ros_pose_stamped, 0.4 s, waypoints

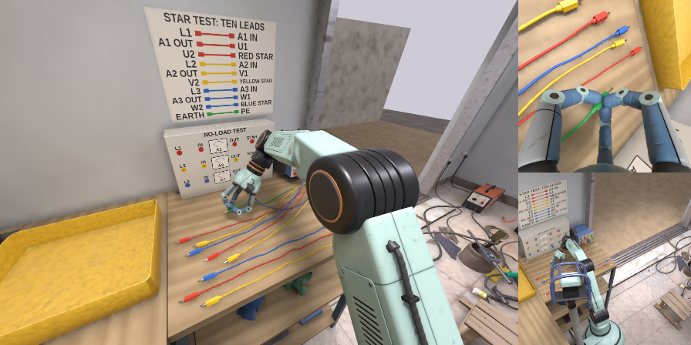R 540 83 905, -8 61 -79, 81 50 31, 6, tips 0 -14 133, 6 3 130, -11 8 133. Base. Head -24 30. Camera 100 173 1307, 79 -35 -51, -41 -91 0
pose: {position: {x: 0.5401, y: 0.0826, z: 0.9052}, orientation: {x: -0.418, y: -0.848, z: -0.271, w: 0.181}}
gripper: {position: 0.0063}
thumb: {thumb_x: 0.0000, thumb_y: -0.0135, thumb_z: 0.1330}
index: {index_x: 0.0055, index_y: 0.0033, index_z: 0.1305}
middle: {middle_x: -0.0109, middle_y: 0.0079, middle_z: 0.1333}
base: {forward: 0.0000, left: 0.0000, turn_left: 0.000}
head: {pan: -0.420, tilt: 0.532}

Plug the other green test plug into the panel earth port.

pose: {position: {x: 0.5731, y: 0.0286, z: 0.9327}, orientation: {x: -0.589, y: -0.734, z: -0.315, w: 0.123}}
gripper: {position: 0.0000}
thumb: {thumb_x: 0.0000, thumb_y: -0.0102, thumb_z: 0.1312}
index: {index_x: 0.0046, index_y: 0.0029, index_z: 0.1298}
middle: {middle_x: -0.0065, middle_y: 0.0038, middle_z: 0.1297}
head: {pan: -0.419, tilt: 0.532}
